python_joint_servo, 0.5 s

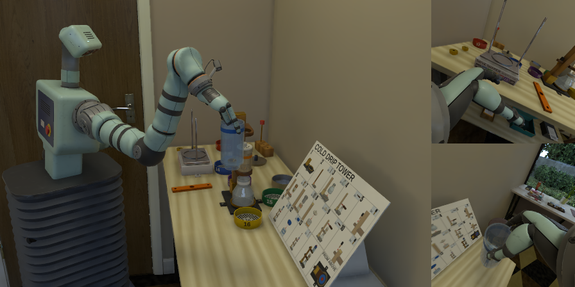R joints 18 81 69 82 85 -158 118, 235 -758 1238, 46 -9 -88, -21 -98 -1, 39, tips 12 5 106, 12 74 107, 5 38 53. L joints -4 16 -36 133 27 -53 88, 334 -23 876, 8 -92 -39, -99 -13 11, 81, tips 13 10 103, 18 -89 104, 3 -90 105. Torso joints 235. Base. Camera -382 -1583 1570, 53 77 -35, 83 -56 0
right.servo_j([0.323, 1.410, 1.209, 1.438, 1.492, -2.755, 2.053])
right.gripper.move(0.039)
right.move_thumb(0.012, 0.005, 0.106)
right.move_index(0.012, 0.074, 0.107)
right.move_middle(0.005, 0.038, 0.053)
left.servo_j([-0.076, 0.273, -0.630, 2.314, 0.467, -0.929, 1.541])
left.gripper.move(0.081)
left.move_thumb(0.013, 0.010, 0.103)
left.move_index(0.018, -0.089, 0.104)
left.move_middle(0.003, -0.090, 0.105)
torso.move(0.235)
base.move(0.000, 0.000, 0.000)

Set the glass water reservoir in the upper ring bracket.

right.servo_j([0.489, 1.666, 0.694, 1.335, 1.825, -2.422, 2.003])
right.gripper.move(0.024)
right.move_thumb(0.013, 0.015, 0.106)
right.move_index(0.013, 0.064, 0.107)
left.servo_j([-0.077, 0.274, -0.630, 2.315, 0.467, -0.928, 1.540])
